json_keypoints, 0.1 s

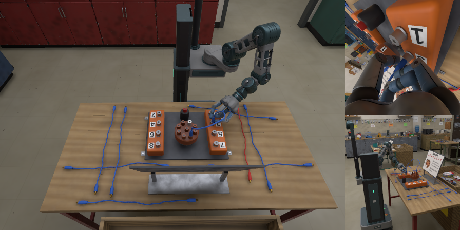R 9 -518 107, -70 -46 -55, 58 -81 -6, 17, tips 0 -21 158, -15 0 130, 0 15 154, 23 0 97. Base. Camera -236 -1190 990, 0 62 -78, 100 -1 0
{"arm": {"points": [92.5, -463.2, 173.6, -1.9, -503.0, 108.4, 19.3, -532.8, 106.2], "thumb": [0.0, -20.8, 157.8], "index": [-14.8, 0.0, 129.7], "middle": [0.0, 14.9, 154.0], "ring": [22.7, 0.0, 97.0]}, "base": [0.0, 0.0, 0.000]}

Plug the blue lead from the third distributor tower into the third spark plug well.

{"arm": {"points": [92.6, -463.1, 173.7, -5.6, -497.5, 108.9, 23.4, -538.2, 105.9], "thumb": [0.0, -30.3, 156.4], "index": [-17.2, 0.0, 127.1], "middle": [0.0, 19.6, 153.8], "ring": [23.5, 0.0, 99.4]}}
